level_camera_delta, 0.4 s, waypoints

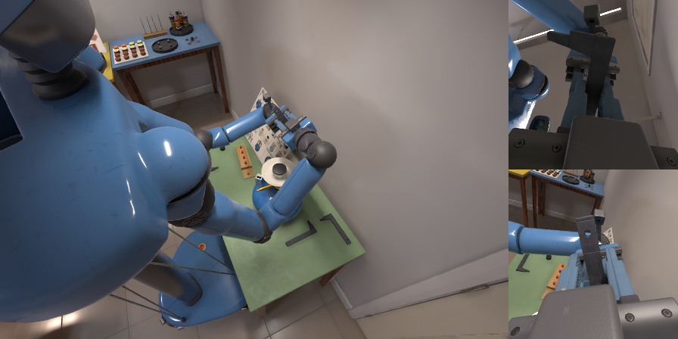R 76 530 592, -36 25 90, 78 -45 43, 32. L 93 564 598, 23 -44 -87, 78 -45 44, 19. Base. Camera 1046, -3 80 59, 100 4 0

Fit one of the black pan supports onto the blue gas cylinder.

R500499499500500500478 L500499500500500500490 B500500500
